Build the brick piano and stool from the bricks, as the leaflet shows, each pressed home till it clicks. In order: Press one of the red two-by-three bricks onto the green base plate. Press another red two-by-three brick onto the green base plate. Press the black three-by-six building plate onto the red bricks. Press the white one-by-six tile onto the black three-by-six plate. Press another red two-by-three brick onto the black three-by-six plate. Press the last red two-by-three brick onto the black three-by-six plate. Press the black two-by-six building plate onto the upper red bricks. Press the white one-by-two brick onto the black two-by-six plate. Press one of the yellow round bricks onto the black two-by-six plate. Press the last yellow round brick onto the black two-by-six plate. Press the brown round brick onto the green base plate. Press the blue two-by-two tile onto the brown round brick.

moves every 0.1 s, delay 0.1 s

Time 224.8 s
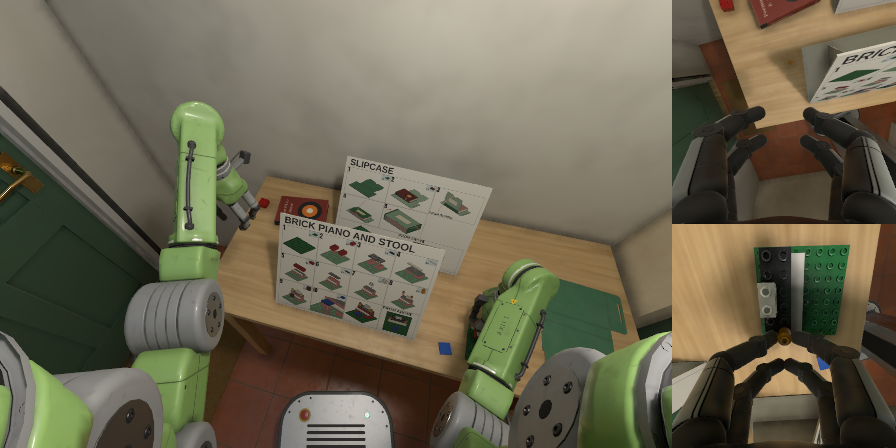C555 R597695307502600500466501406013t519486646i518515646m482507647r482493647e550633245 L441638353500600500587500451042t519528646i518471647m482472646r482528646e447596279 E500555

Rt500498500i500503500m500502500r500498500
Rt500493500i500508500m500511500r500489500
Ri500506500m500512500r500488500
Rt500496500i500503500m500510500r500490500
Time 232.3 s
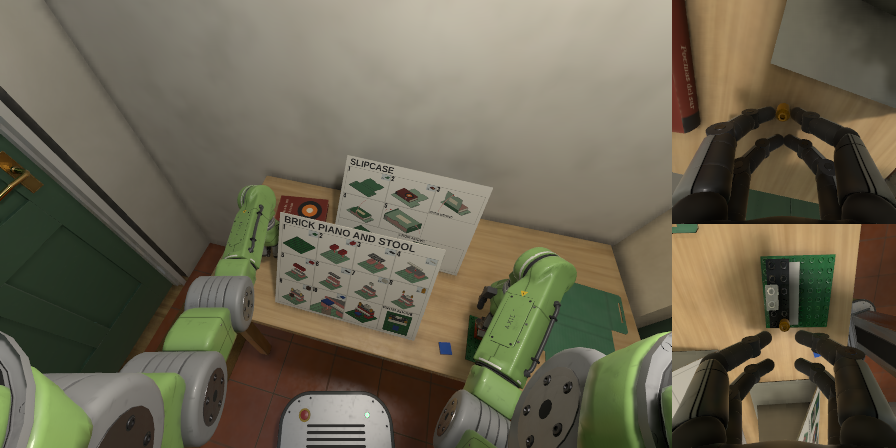C555 R597683307502600500466501406025t519479646i518520647m482520646r482480646e551629245 L449703368500600501503501400015t519514646i518483646m482493647r482507647e450622293 E500555

L499484516t500489496i500516494m500514492r500486492
Lt500489496i500517494m500516492r500485492
L500500499
Le500503499
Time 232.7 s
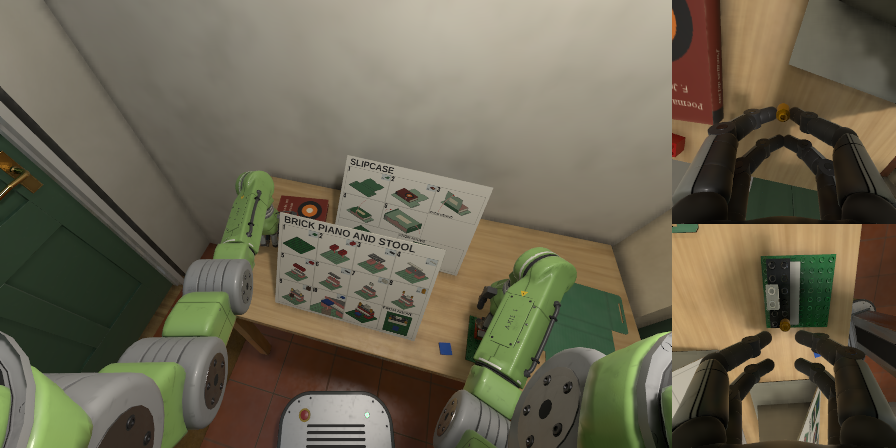C555 R597683307502600500466501406025t519479646i518520647m482520646r482480646e551629245 L449698373501600500502500400011t519512646i518485646m482495645r482506645e449618298 E500555

Lt500489495
Lm500514493
L500499500
L500491500
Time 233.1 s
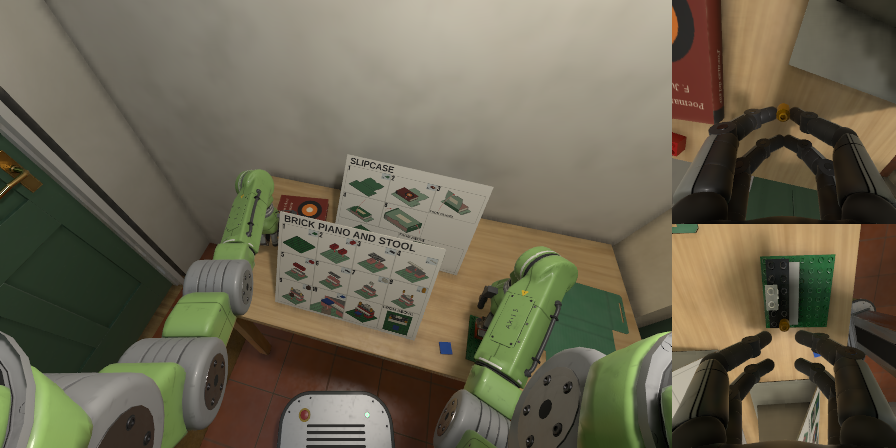C555 R597683307502600500466501406025t519479646i518520647m482520646r482480646e551629245 L449697374501600500502500400011t519512646i518486646m482495645r482506645e449618299 E500555

L498479499500501500500
L491469496500507500500
L482465493500513500500
L469472488500518500500
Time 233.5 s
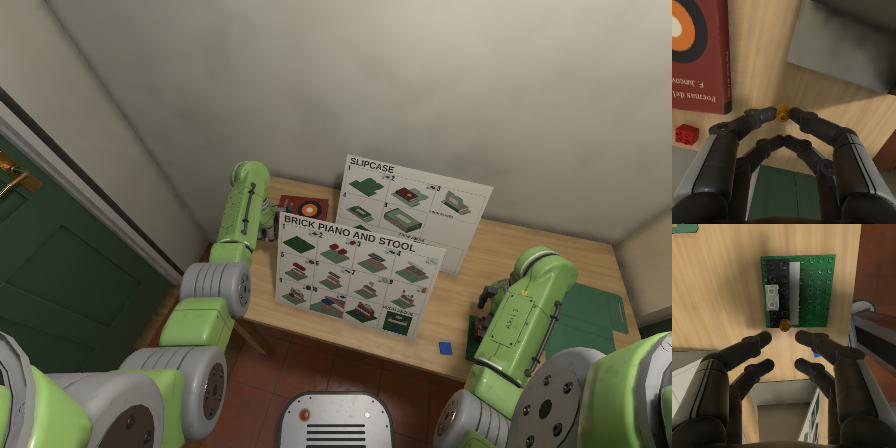C555 R597683307502600500466501406025t519479646i518520647m482520646r482480646e550629245 L447688373501600500496500400011t519512646i518486646m482495645r482506645e449617297 E500555

L457482484500520500500
L450492479499520500500
L449497477499520501500
L451501474499520501500
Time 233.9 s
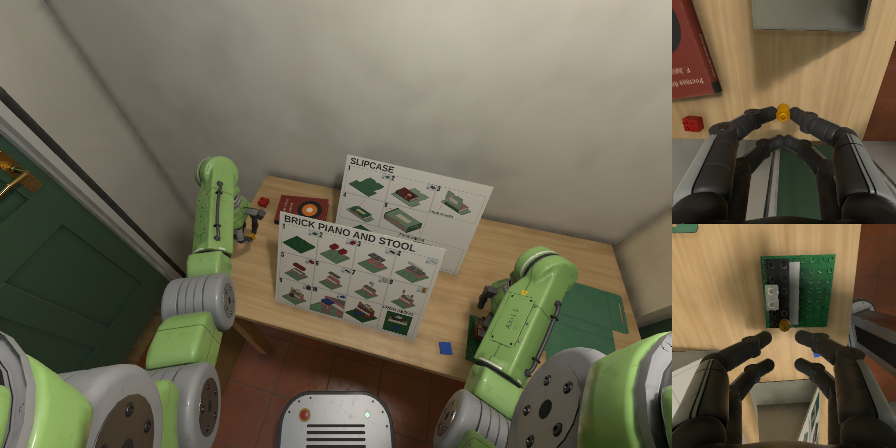C555 R597683307502600500466501406025t519479646i518520647m482520646r482480646e551629245 L430681366501600500469501405011t519512646i518486646m482495645r482506645e443618291 E500555

L452501472500520500500
L454500470500520500500
Re500499500 L455501467500520501500e488512481
L458501465500520501500e489512480
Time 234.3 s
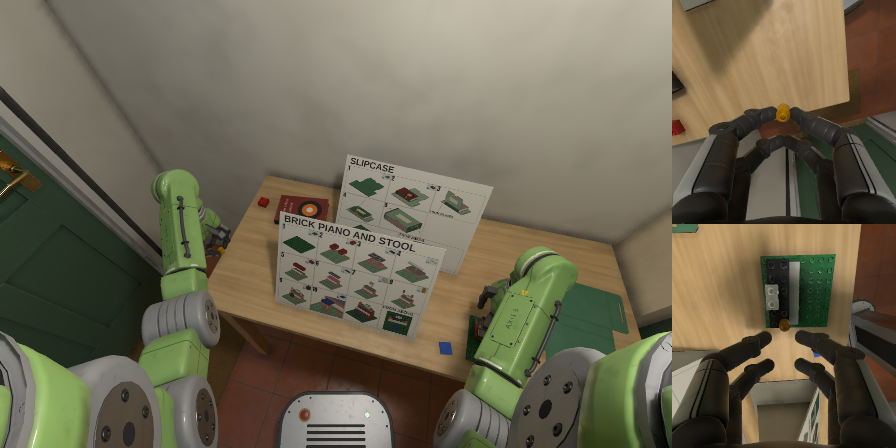C555 R597683307502600500466501406025t519479646i518520647m482520646r482480646e551629245 L410680355501600500443501418011t519512646i518486646m482495645r482506645e436621283 E500555

L459499463499520501500
L462491463499520501500
L467482465499520501500
L476468473500520500500
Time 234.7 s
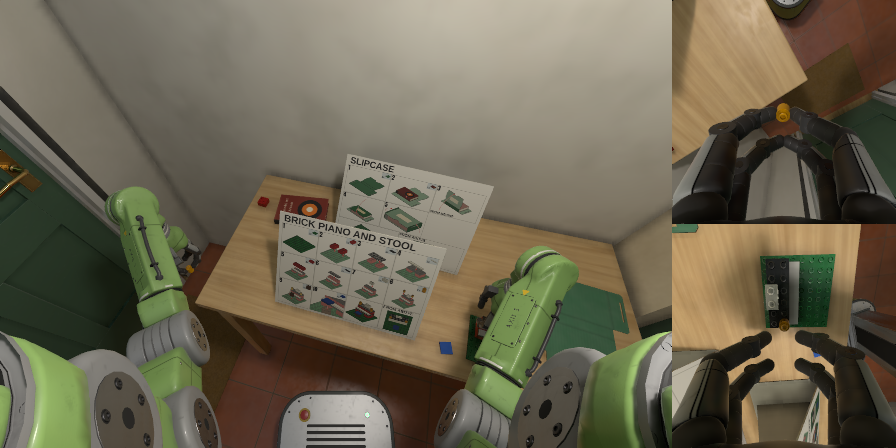C555 R597682307502600500466501406025t519479646i518520647m482520646r482480646e551628245 L394678340500600500422501437011t519512646i518486646m482495645r482506645e432625275 E500555

L485456481500520500500
L493449491499520500500
L498447497499520501500
Re500501500 L500448500499519500500e496462506
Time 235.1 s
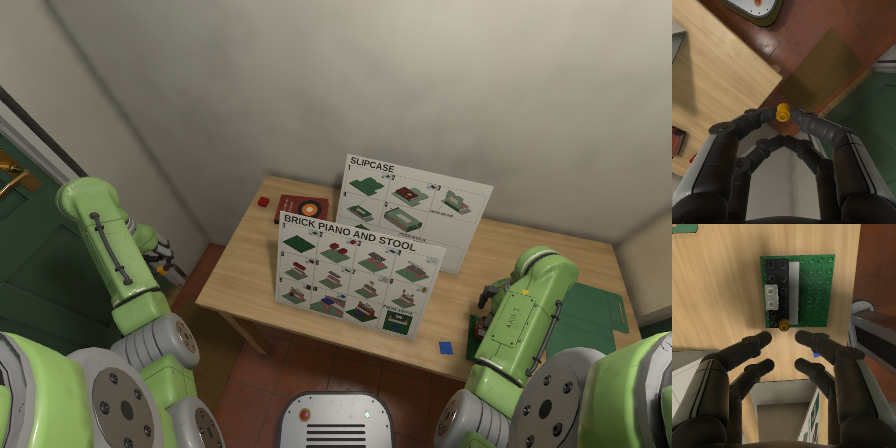C555 R597682307502600500466501406025t519479646i518520647m482520646r482480646e551628245 L388659334500600501408500462011t519512646i518486646m482495645r482506645e430620272 E500555

L501451500499518500500
L501456500499516500500
L501466500499513500500
L500479500500508499500
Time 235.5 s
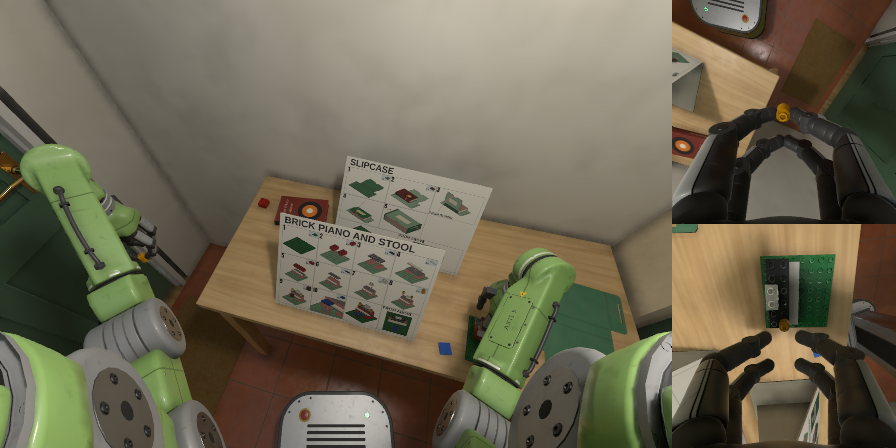C555 R597684307502600500466501406025t519479646i518520647m482520646r482480646e551630245 L388642333499600500401500486011t519512646i518486646m482495645r482506645e429608274 E500555

hold
hold
hold
hold
hold
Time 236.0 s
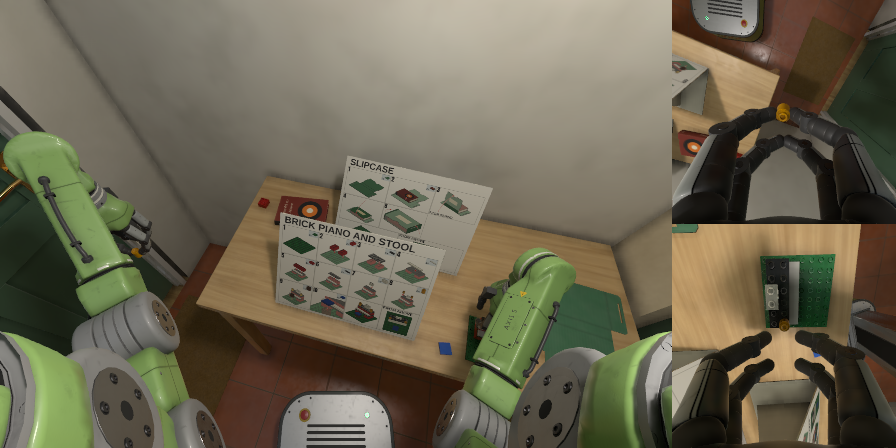C555 R597684307502600500466501406025t519479646i518520647m482520646r482480646e551630245 L388638334500600500400500490011t519512646i518486646m482495645r482506645e428603274 E500555

L501501499
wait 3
B500500497
B501499490
B502498478
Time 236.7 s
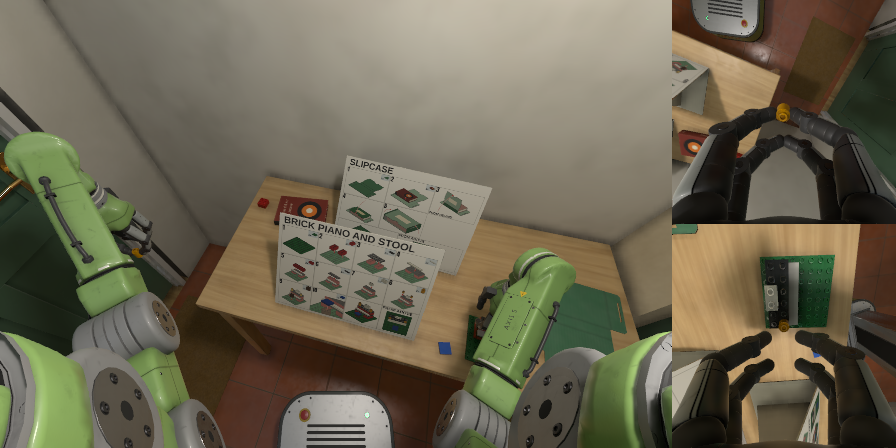C555 R597684307502600500466501406025t519479646i518520647m482520646r482480646e551630245 L388638334501600500400501490011t519512646i518486646m482495645r482506645e428603274 E500555

B503496466
B503494454
L502500500 B504493444
B505493436
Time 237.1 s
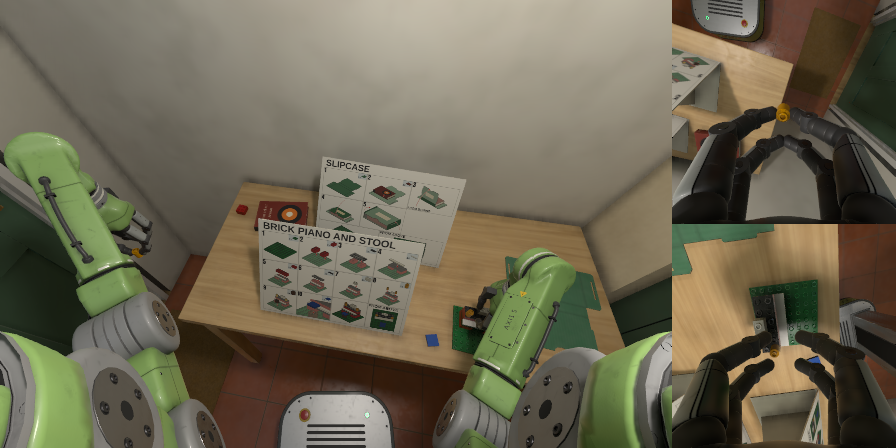C555 R597684307502600500466501406025t519479646i518520647m482520646r482480646e550630246 L388638333501600500400501490011t519512646i518486646m482495645r482506645e428603273 E500555

B506492429
B506491423
B506490419
B506490417
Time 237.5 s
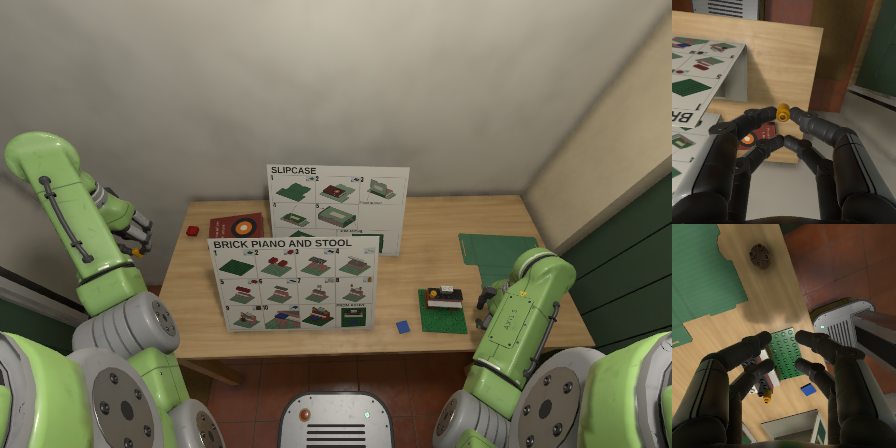C555 R597684307502600500466501406025t519479646i518520647m482520646r482480646e550630246 L388638334501600500400501490011t519512646i518486646m482495645r482506645e427603272 E500555

B506490417
B506491419
B505491423
B505492429
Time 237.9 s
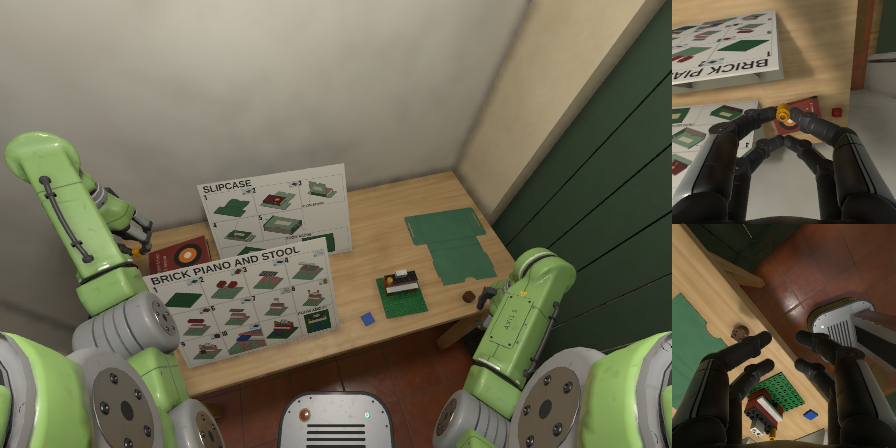C555 R597684307502600500466501406025t519479646i518520647m482520646r482480646e549630246 L388638334500600500400500490011t519512646i518486646m482495645r482506645e426603272 E500555

B505493436
B504494445
B503495455
B503496466
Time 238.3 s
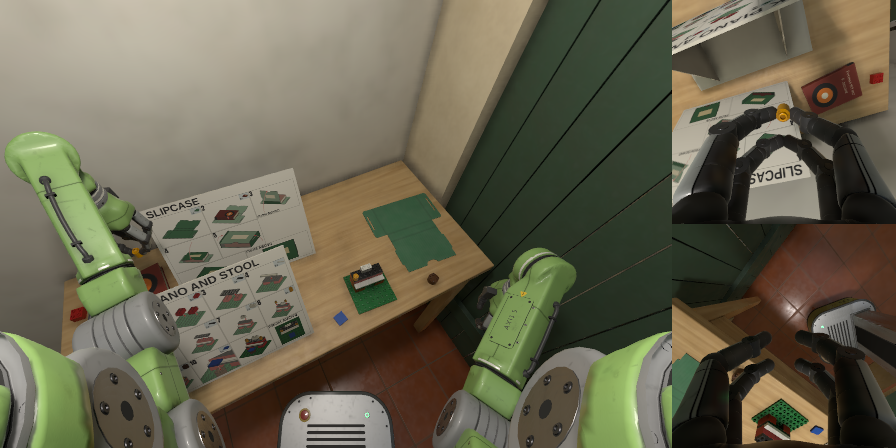C555 R597684307502600500466501406025t519479646i518520647m482520646r482480646e550630245 L388638333500600500400500490011t519512646i518486646m482495645r482506645e427603273 E500555

B502497478
B501499490
hold
hold
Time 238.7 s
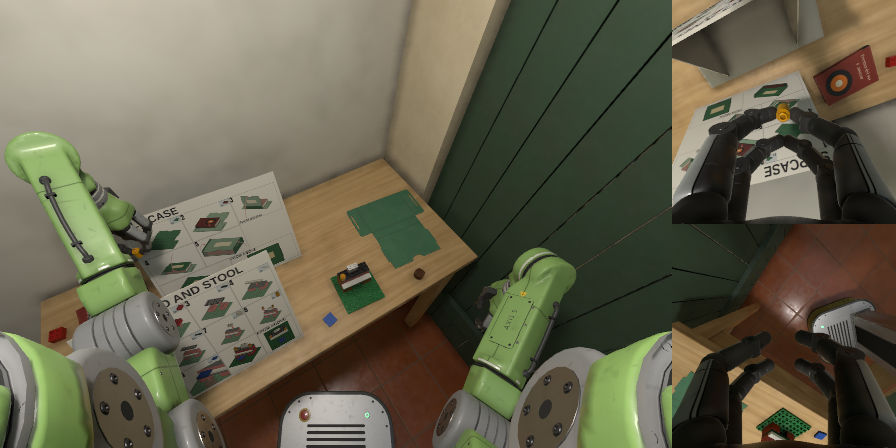C555 R596684307502600500466501406025t519479646i518520647m482520646r482480646e550630245 L388638333500600500400500490011t519512646i518486646m482495645r482506645e428603274 E500555

hold
hold
hold
L512504509500503500500
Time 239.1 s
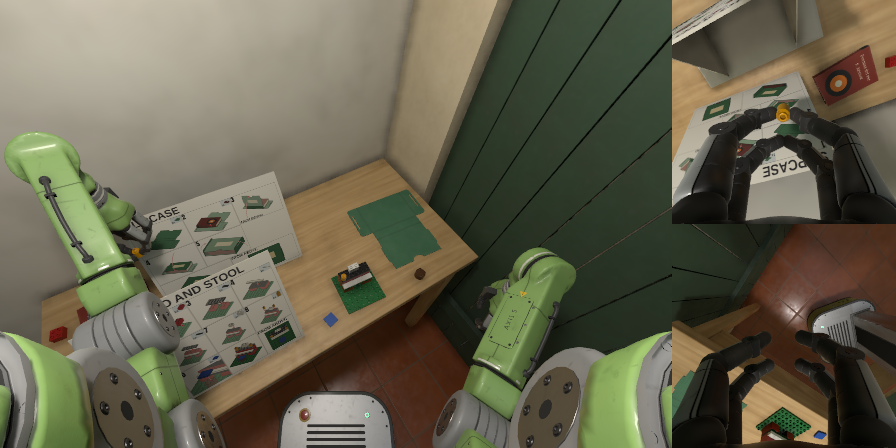C555 R597684307502600500466501406025t519479646i518520647m482520646r482480646e551630245 L388638334501600500400501490011t519512646i518486646m482495645r482506645e429603274 E500555

L523508519500507500500e508499508
Re500499500 L533511527500510500500e512496509
L538512530500511500500e513497511
Re500502500 L543513530501512500500e514499511
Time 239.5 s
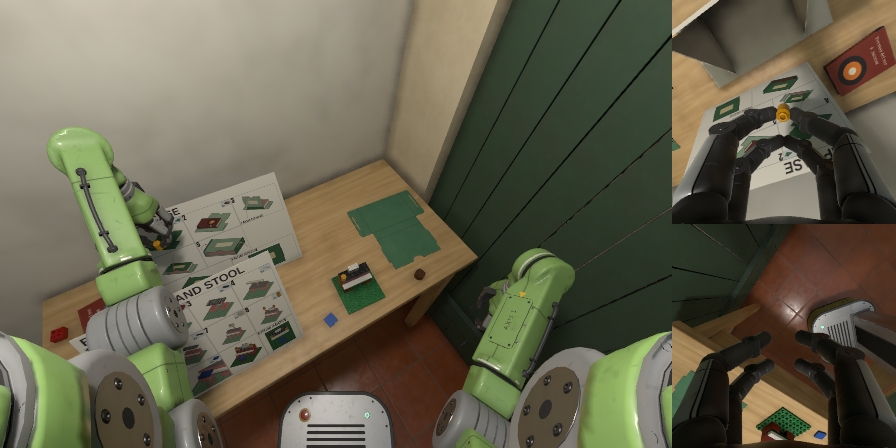C555 R597685307502600500466501406025t519479646i518520647m482520646r482480646e551630245 L398642342501600499400501501011t519512646i518486646m482495645r482506645e431604277 E500555

L546513528501512500500e515501512
L547513525501512500500e516503512
L548513523501512500500
L549512521501512500500
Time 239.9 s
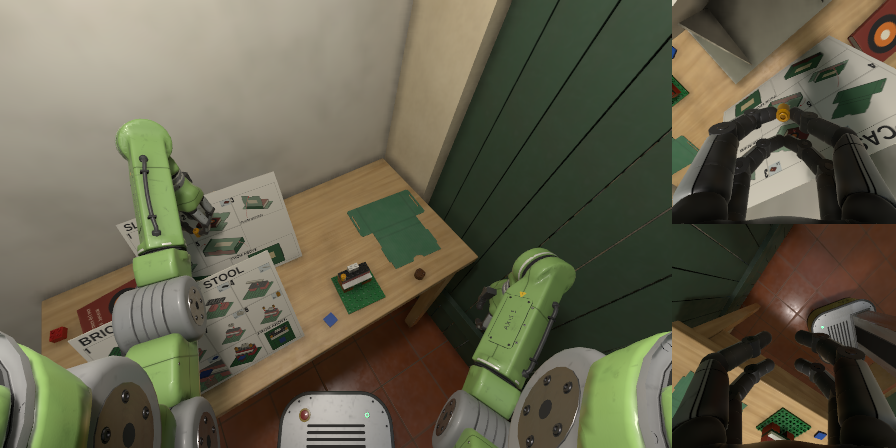C555 R597684307502600500466501406025t519479646i518520647m482520646r482480646e551630245 L417647353500600499402500518011t519512646i518486646m482495645r482506645e437603282 E500555

L551513519501512499500
L551513516500512499500
L552512514500512500500
L552512511501512500500
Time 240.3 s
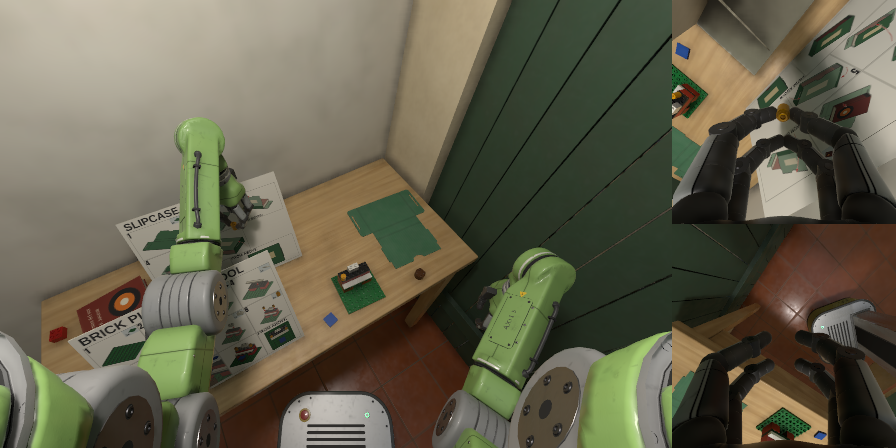C555 R597684307502600500466501406025t519479646i518520647m482520646r482480646e551631245 L438652361500600499406500535011t519512646i518486646m482495645r482506645e445605286 E500555

L553513509501513499500
L554512506501512499500
L554512504500512499500
L554512501500512499500
